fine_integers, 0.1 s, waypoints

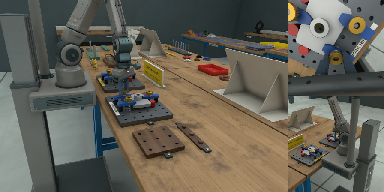R 296 -194 84, 0 0 -100, -80 -60 -1, 30. Base. Camera 59 -1112 460, 32 86 -39, 94 -34 3
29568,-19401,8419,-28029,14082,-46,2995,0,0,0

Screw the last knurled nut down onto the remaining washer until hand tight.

29566,-19390,8227,-23701,20539,-25,36,-37,-1,-3
